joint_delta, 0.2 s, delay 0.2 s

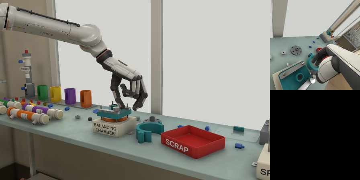R joints 38 9 95 -40 53 29, 527 -424 118, 0 0 -100, 37 -93 0, 29, tips 20 45 175, 33 95 178, 9 95 178, -14 57 94, -30 55 84. Torso joints 267. Camera -391 -882 375, 89 41 -19, 42 -91 -1

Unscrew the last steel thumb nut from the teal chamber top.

R505444569501481510509t503491502i500500500m500500500r500500500l500500500
